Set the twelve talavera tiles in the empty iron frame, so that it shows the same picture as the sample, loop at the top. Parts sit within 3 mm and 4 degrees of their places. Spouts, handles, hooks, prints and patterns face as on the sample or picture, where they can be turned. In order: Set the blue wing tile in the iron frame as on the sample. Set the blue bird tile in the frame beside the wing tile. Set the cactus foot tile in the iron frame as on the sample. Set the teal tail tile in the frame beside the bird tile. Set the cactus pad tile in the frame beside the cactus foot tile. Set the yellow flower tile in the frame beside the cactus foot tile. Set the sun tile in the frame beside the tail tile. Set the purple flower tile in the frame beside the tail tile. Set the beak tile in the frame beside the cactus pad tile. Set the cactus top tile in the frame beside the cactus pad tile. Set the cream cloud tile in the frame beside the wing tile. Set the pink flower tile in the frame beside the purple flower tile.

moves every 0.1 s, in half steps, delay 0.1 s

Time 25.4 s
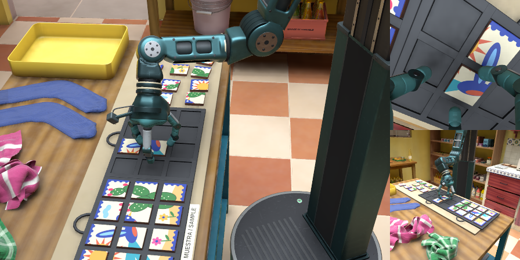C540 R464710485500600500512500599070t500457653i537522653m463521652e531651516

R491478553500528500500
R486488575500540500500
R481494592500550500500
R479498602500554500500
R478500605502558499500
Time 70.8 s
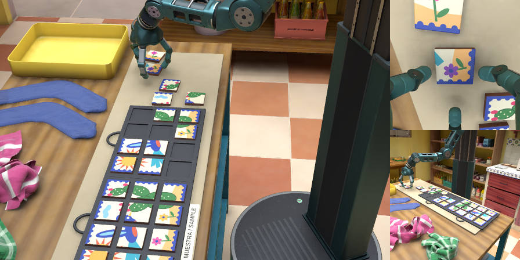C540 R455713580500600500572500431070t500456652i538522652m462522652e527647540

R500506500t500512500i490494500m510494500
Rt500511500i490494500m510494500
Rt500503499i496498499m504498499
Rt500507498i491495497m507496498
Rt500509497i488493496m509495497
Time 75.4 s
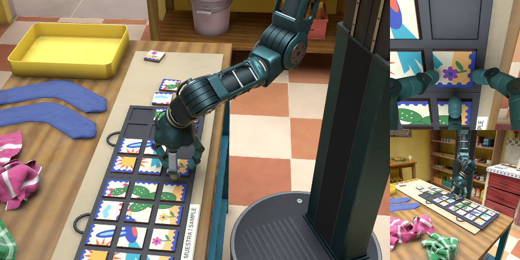C540 R479713466499600497580499440042t500467652i529517653m481511649e542652502

R500502500t500498500i500500499m489506503
Rt500493500i505503500m485509503
Rt500492500i506504500m487507502
Rt500493501
Rt500497500m495503501
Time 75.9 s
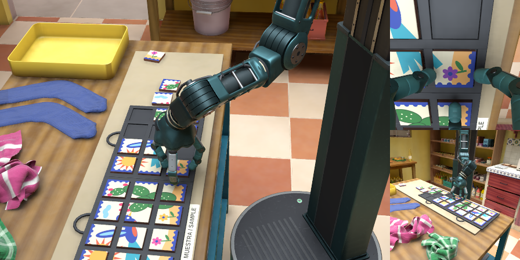C540 R479713466499600497580499440058t500462652i533519652m469518652e542652502

R500500500t500498500i502501500m494503501
R500494500504500498500t500497500i503502500m493504501
R500486500506502499500t500498500m493504500
R500476504506502499500m498501500
R502472514502506499500m501499500
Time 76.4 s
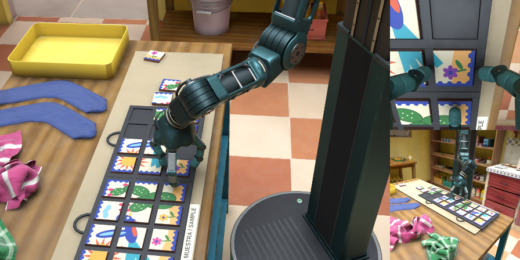C540 R479712466500600499580500440071t500457652i537522652m461523653e541652501

R504472533500512500500
R507478554500518500500
R510486575500526500500
R512496593500534500500
R513500604500538500500
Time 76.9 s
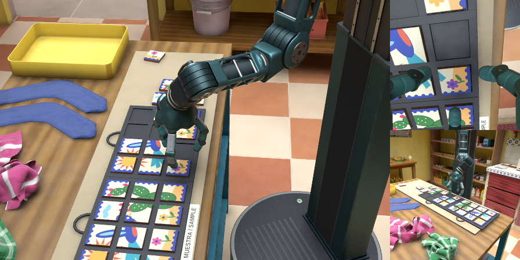C540 R481706477500600500571500429071t500457652i538522652m461522653e544654507

R514500606502538499500
R515500608502538499500
R515500608502538499500
R515500608502538499500
R515500608502540499500
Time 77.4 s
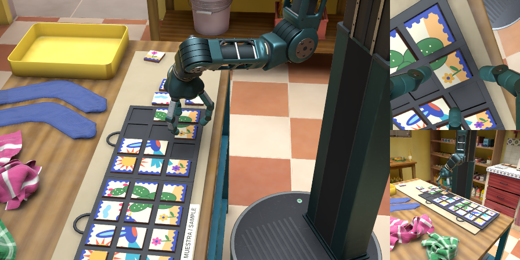C540 R485706506500600499542500409071t500457652i538522652m461522653e552656517

R515500608502540499500
R512502607503538501500
R512506602503536501500
R512510593502534499500
R510516579502528499500
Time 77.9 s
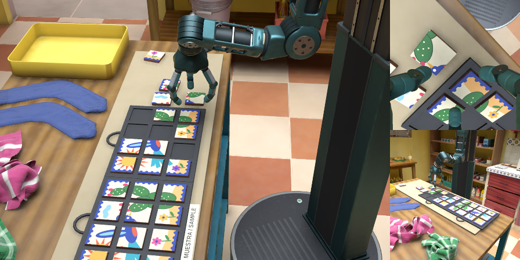C540 R488706535500600500506500400071t500456652i538522652m462522653e555657521

R507518563502522499500
R505514540500514500500
R502510523501508502500
R501506511503504501500
hold
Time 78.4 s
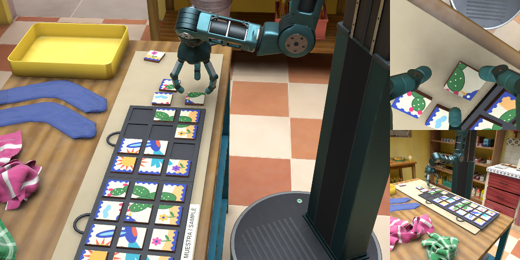C540 R490710550500600499488499401071t500456652i538522652m462522653e553657523

hold
R500508500
R501518502
R503520501
R502516499t500503500i498499500m503498500
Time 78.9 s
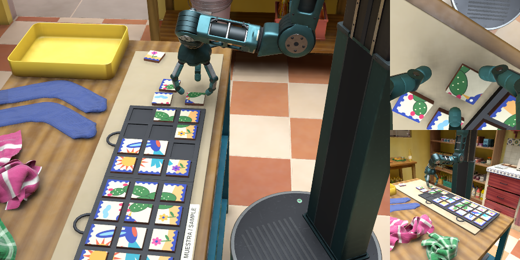C540 R490712551500600500488500401071t500456652i538522652m462522653e553657523

R500512500t500508500i493496500m508496500
Rt500512500i490494500m511494500
R500502500t500511500i490494500m510494500
Rt500503499i496498499m505497498
Rt500505498i492495497m509495496
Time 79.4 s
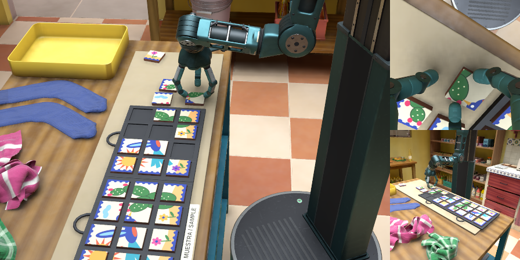C540 R491715551500600500488500401051t500468653i531518653m470517653e554657523

Rt500507497i488493496m512493495
hold
R500498500t500503499
R500492500
R500482500
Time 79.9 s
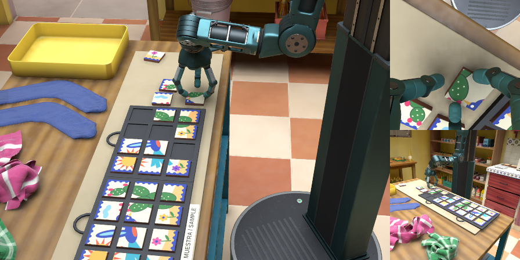C540 R491715551500600500488500401046t500476650i531518652m470517652e554657523

R497472497
R493468490
R485468478
R476474463
R465484443
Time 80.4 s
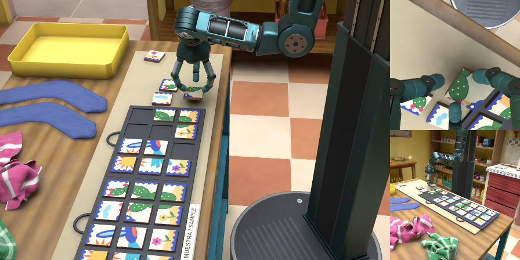C540 R489708548500600500488500401046t500476650i531518652m470517652e552657523

R456494428
R449498418
R447502414
R448506416
R452508425
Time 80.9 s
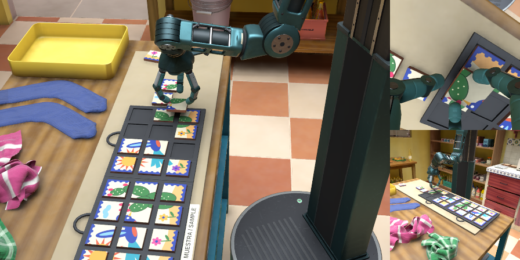C540 R477706529500600501487501401046t500476650i531518652m470517652e540654519

R463510440
R473512455
R482510471
R489506485
R497504495
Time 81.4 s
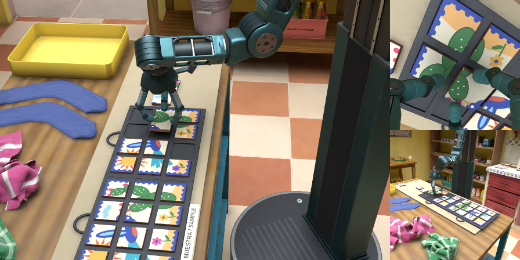C540 R468709514500600501487501401046t500476650i531518652m470517652e529650513

hold
R500500500
hold
hold
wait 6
R499508498507498501500
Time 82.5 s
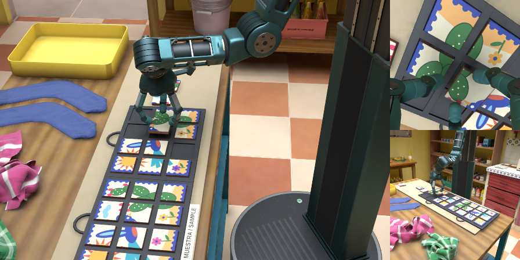C540 R467709514500600500488500401046t500476650i531518652m470517652e529650513

R501516497514498502500
R501516497
R502514499
R500508500
R501504502m512493496
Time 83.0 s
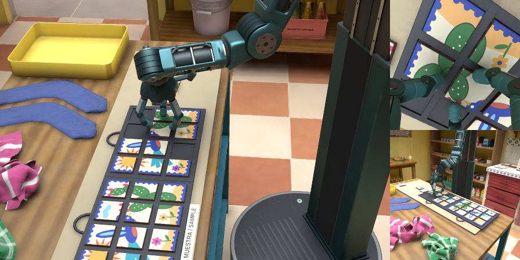C540 R468713513499600507488507401046t500476650i531518652m470517652e529649511

R498502501500500500500t500496501i492495497m508495497
R500502500t500489502i499499499m501500499
Rt500485503i504502500m495503500
Ri505503500
Rm495503501
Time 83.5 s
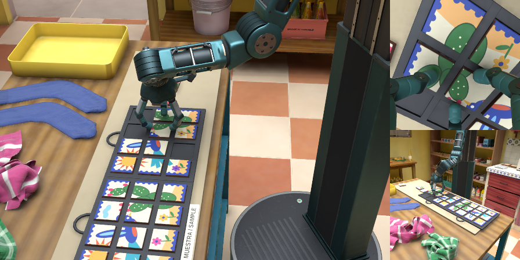C540 R467713513499600507488507401057t500463652i532518652m468518652e529649511

Rt500498500m498501500
Rt500498500i502501500m498501500
R500494500493500499500t500496500i503502500m497502500
R499486503486500498500t500497500
R501478506
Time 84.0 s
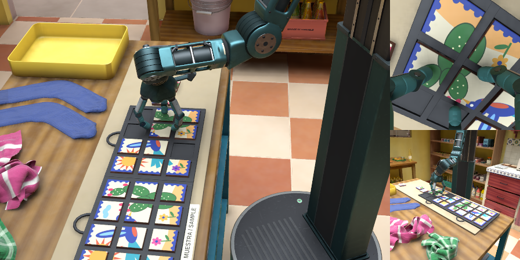C540 R467712513499600503488503401068t500457653i537521652m463521652e529649512

R502472514496500500500
R503472530500502500500
R504478547
R506488566500504500500
R506494583500504500500
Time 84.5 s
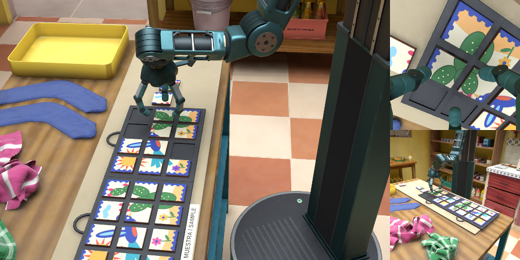C540 R468706519500600500488500401070t500457653i538522652m462522653e530650515

R506498594500504500500
R507500600500504500500
R508500602502504499500
R509502600502504499500
R507506591503504501500
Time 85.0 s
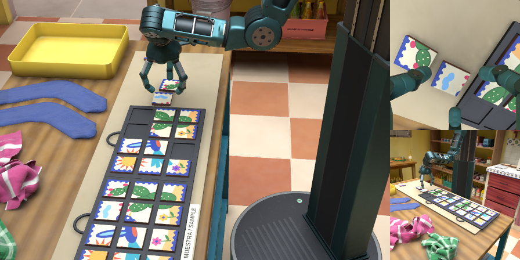C540 R470706547500600499483500401070t500456653i538522652m462522653e533652524

R506510583501504502500
R504514571500504500500
R505516553502504499500
R503514534
R500510520
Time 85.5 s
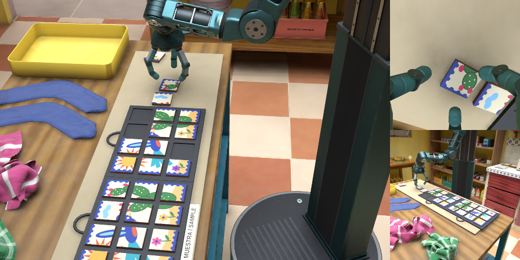C540 R472709567500600500480500402070t500456653i538522652m462522653e531651531

R500506509
hold
hold
hold
R502510499
R503518501
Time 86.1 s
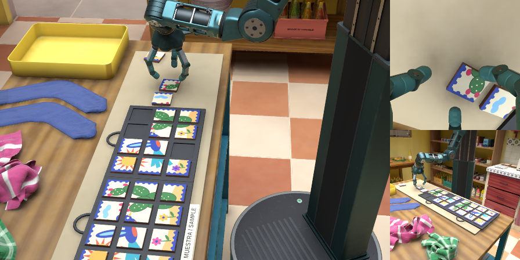C540 R471710568500600500480500402070t500456653i538522652m462522653e531650532

R503520501
R500516500t500503500i498499500m502499500
R500510500t500509500i493496500m507496500
R500506500t500512500i490494500m510494500
Rt500507500i490494500m510494500
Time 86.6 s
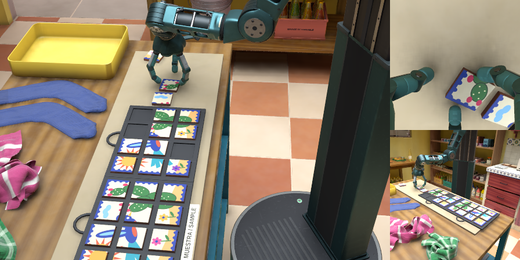C540 R472714569500600500480500402060t500463653i534520652m466519653e531650532

Rt500506500i496498500m505497500
R500500500i495497500m505497500
Rt500502499i496498499m504497498
R500500500t500504498i492495497m509495497
R500494500t500507497i488493495m513493495
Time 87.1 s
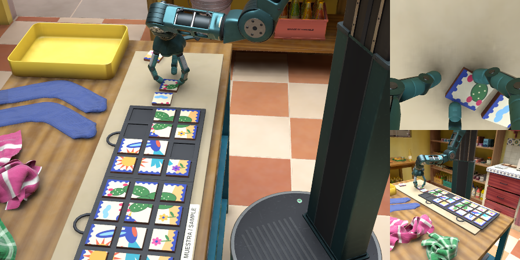C540 R472715569500600500480500402049t500471652i530517653m470517653e531650532

R500486500
R498474496m513492495
R497468493
R490468483i487493496
R484472470500498500500
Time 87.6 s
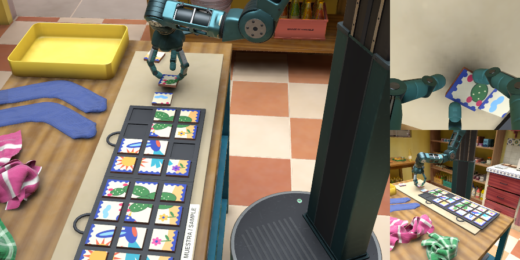C540 R471709567500600500480500402045t500477650i530518653m470517653e531650532

R474480453500496500500
R466492436500496500500
R458498423500494500500
R454500415498494501500
R455504417498494501500
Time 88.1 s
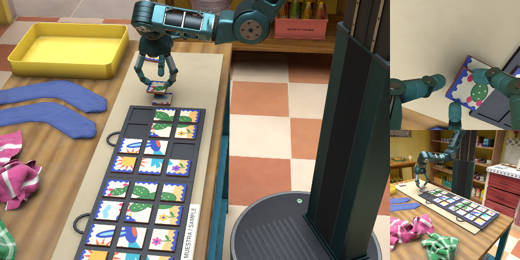C540 R463706551500600501484501401045t500477650i530518653m470517653e526649527

R458506424
R467510438500496500500
R474512453
R483512468498498501500
R489508481498498501500
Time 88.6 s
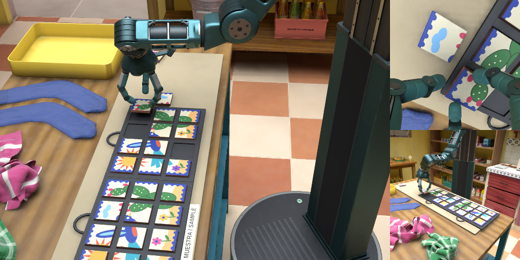C540 R453708534500600501487501401045t500477650i530518653m470517653e517644520

R497506493
R499500498
hold
hold
R500510500504498498500
R500518500508496498500
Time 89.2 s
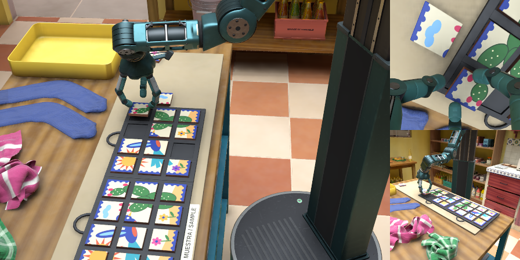C540 R452709533500600500488500401045t500477650i530518653m470517653e516643519

R497518499
R498514501
R500508500502500499500
hold
R500502500t500496501i491495497m509495497
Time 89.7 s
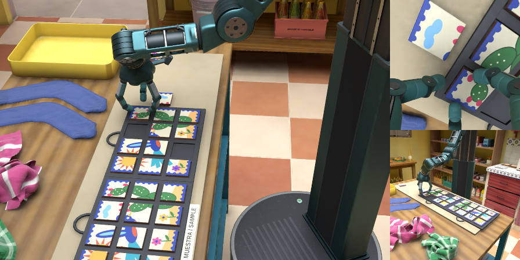C540 R452713533501600504490504401045t500477650i530518653m470517653e514642518

Rt500488503i499499499m501500499
Rt500484503i504502500m495503500
Rt500487502i505503500m494503500
Rm495503500
hold
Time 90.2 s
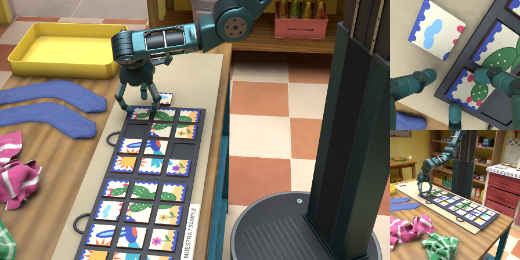C540 R452713533501600504490504401060t500462653i533519653m467519653e514642518

R500500500498500501500t500498500i502501500m498501500
R500494500495500503500t500497500i503502500m497502500
R503486501492500502500
R505478506
R508472512497500499500
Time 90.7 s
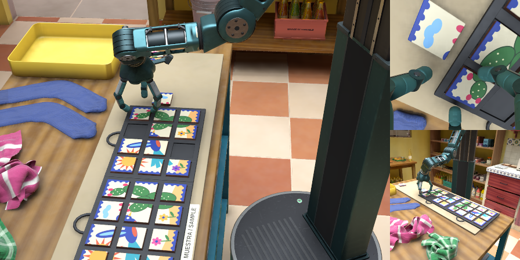C540 R452712533500600501490501401069t500457653i537521653m463521653e516643519

R517472523
R528478538500502500500
R539492550
R545506559
R543514555
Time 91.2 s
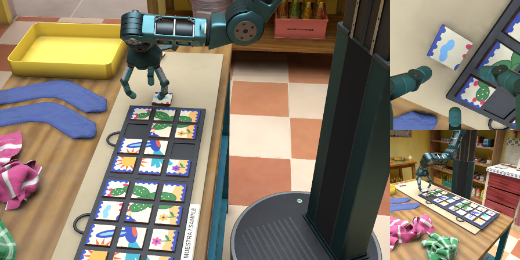C540 R458706541500600500489500401070t500457653i538522653m462522653e522647522

R534516546
R522516529
R512512516
R506506508
R501502502500502500500
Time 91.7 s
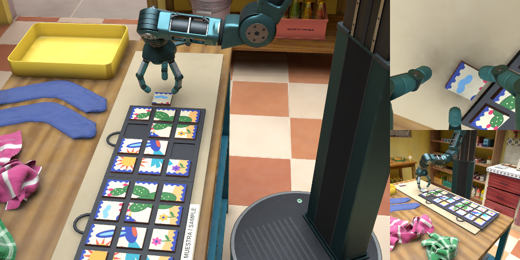C540 R466710551500600500489500401070t500457653i538522653m462522653e530650526

hold
hold
R502510499
R503518501
R503520501
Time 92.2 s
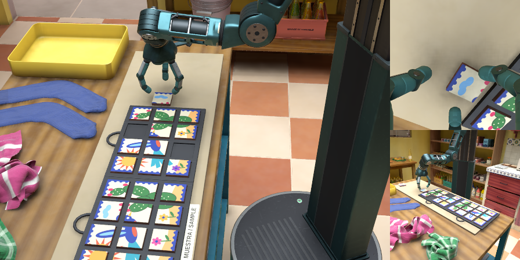C540 R466711551500600500488500401070t500457653i538522653m462522653e530650526

R500516500t500503500i497499500m503499500
R500512500t500509500i493496500m507496500
R498506501t500513500i489494500m511494500
Rt500501500i496498500m504498500
Rt500504498i495497498m505497498
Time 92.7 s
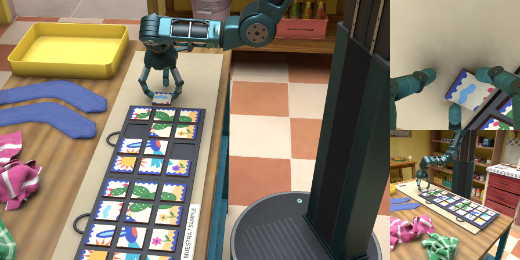C540 R467715552500600500488500401056t500465653i532518653m468518653e530650526

Rt500508498i490494497m510494497
Rt500510498i489494497m511494497
Rt500507499i488493497m512493497
Rt500504499i487493496m513493496
Rt500502499
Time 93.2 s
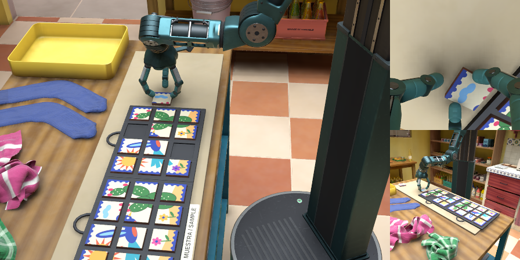C540 R467715552500600500488500401047t500475651i530517652m470517653e530650526

R500498500
R500490500
R499480498500498500500
R498472496500496500500
R495468489500490500500
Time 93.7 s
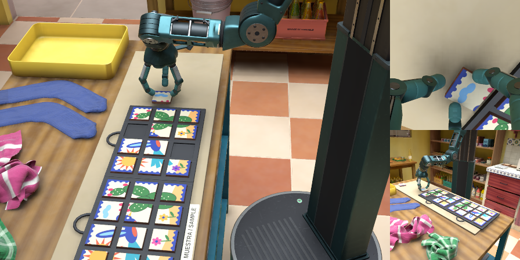C540 R467713552500600500489500401045t500477650i530517653m470517653e530650526

R489468481502478499500
R480474467500464500500
R474486453500448500500
R466496436500432500500
R458500424500420500500
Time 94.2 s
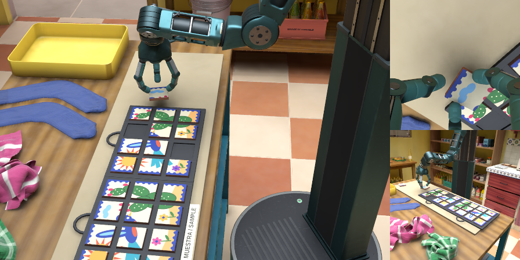C540 R463706544500600500516500401045t500477650i530517653m470517653e531651524

R454500420500412500500
R452500416498408501500
R456502419498412501500
R460504428498420501500
R465508439498432501500
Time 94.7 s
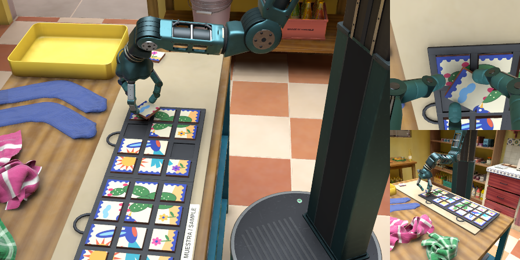C540 R451706523501600501582500443045t500477650i530517653m470517653e531651519

R470512450498446501500
R479514464498460501500
R487510477499474503500
R494506487499486503500
hold
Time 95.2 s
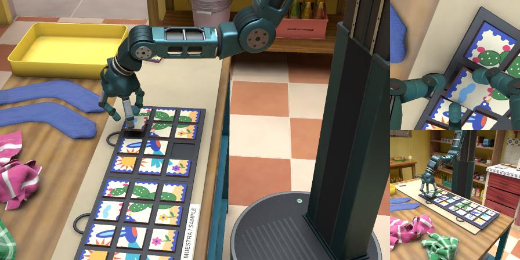C540 R444709511500600501599500486045t500477650i530517653m470517653e527649517

hold
R500500500
hold
R500504500
R502512499499500503500
R502518499500500504500
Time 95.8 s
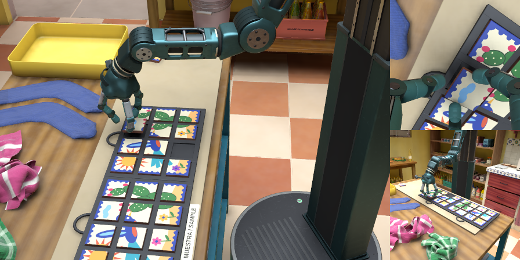C540 R444709510500600500599500488045t500477650i530517653m470517653e527649517

R503518501
R500512500
R498506501
R498504501t500499500i488493496m512493496
Rt500493502i494497498m506497498
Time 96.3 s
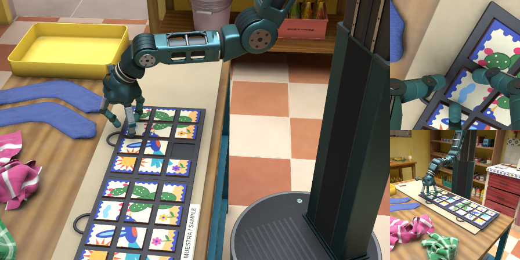C540 R444713510498600500599502488045t500477650i530517653m470517653e528649517

Rt500486503i502501500m498501500
Rt500485502i505503500m495503500
Ri506503500
Ri504502500
hold
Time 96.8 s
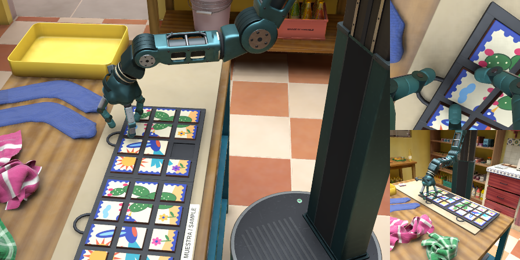C540 R444713510498600500599502488061t500461652i534520652m466519653e528649517

R500498500t500496500i503502500m497502500
R500490500498500496500
R501482502499500494500
R500474509
R502472519500504500500
